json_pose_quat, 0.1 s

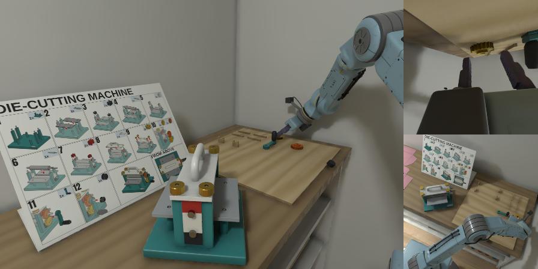R 572 -439 42, 70 -3 -71, 4 100 0, 49. Base. Camera 227 464 336, 64 -70 -32, -75 -66 -3
{"arm": {"position": [0.572, -0.439, 0.042], "rotation": [0.380, 0.017, 0.925, -0.009], "gripper": 0.049}, "base": [0.000, 0.000, 0.000]}

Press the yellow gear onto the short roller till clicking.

{"arm": {"position": [0.585, -0.439, 0.030]}}
